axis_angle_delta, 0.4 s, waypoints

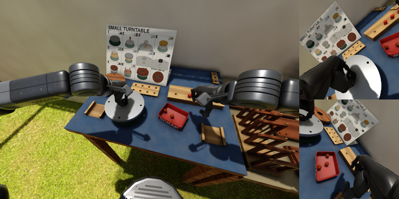R 441 -152 103, 1 0 -100, 96 30 1, 29, tips 16 17 107, 16 77 107, 6 44 74, -10 40 66, -22 39 60. L 456 159 92, 0 0 -100, -98 19 0, 12, tips 15 -28 124, 15 -67 125, 7 -44 71, -10 -40 63, -21 -39 56. Base. Head 6 40. Camera 155 8 466, 65 8 -76, 10 -100 -2

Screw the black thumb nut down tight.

right position: 0.0 0.0 0.0; rotation: 1.00 0.05 0.00 0.1; gripper: 2.9; thumb: 0.0 -0.1 0.0; index: 0.0 0.0 0.0; middle: 0.0 0.0 0.0; ring: 0.0 0.0 0.0; little: 0.0 0.0 0.0
left position: 0.1 0.1 0.0; rotation: -0.01 0.00 -1.00 30.2; gripper: 0.0; thumb: 0.6 -4.6 -2.6; index: 1.1 5.0 -3.1; middle: 0.0 0.0 -0.4; ring: 0.0 0.0 -0.4; little: 0.0 0.0 -0.2
